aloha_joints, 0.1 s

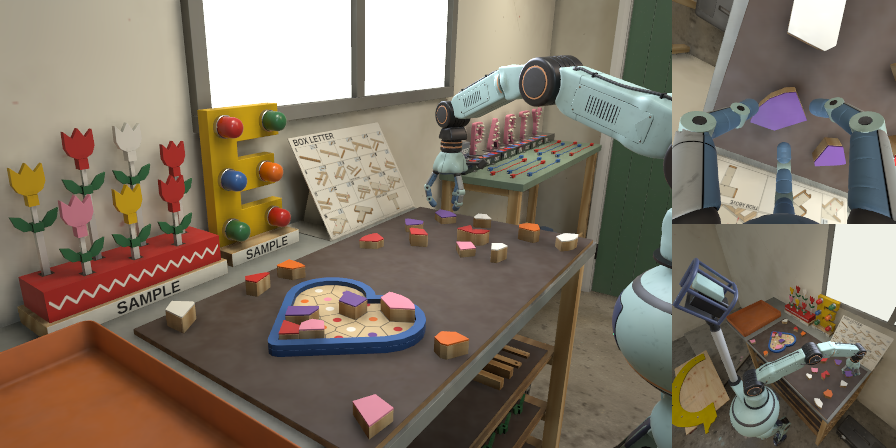R joints 25 62 46 3 67 -116, 614 -291 69, 0 1 -100, 0 100 1, 63, tips 0 -39 147, 34 20 147, -34 20 147. Torso joints 308. Base. Camera -68 1036 481, 61 -73 -31, -77 -64 -2
[0.440, 1.077, 0.810, 0.053, 1.171, -2.033, 0.44, 0.000, -0.039, 0.147, 0.034, 0.020, 0.147, -0.034, 0.020, 0.147, 0.308, 0.000, 0.000, 0.000]

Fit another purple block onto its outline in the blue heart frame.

[0.440, 1.080, 0.806, 0.053, 1.171, -2.033, 0.44, 0.000, -0.039, 0.147, 0.034, 0.020, 0.147, -0.034, 0.020, 0.147, 0.308, 0.000, 0.000, 0.000]
